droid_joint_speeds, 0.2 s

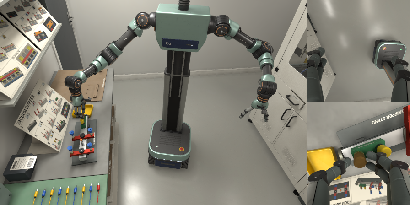R joints 22 44 63 -138 88 157, 496 -573 126, 6 2 -100, 100 7 6, 29, tips 0 -24 145, 12 23 147, -12 22 146. L joints -14 64 100 -118 81 -81, 378 502 138, 0 0 -100, 0 -100 0, 126, tips 0 75 145, 12 -74 147, -12 -74 147. Torso joints 880. Base. Camera 1345 5 1046, -74 -10 -66, -14 99 1

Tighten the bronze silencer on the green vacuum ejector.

[0.15, -0.03, -0.23, 0.00, 0.07, -2.00, 0.77, 0.000, 0.000, 0.000, 0.000, 0.000, 0.000, 0.000, 0.005, 0.000, 0.01, -0.01, 0.00, 0.00, 0.01, 0.00, 0.00, 0.000, 0.000, 0.000, 0.000, 0.000, 0.000, 0.000, 0.000, 0.000, 0.000, 0.000, 0.000, 0.00]
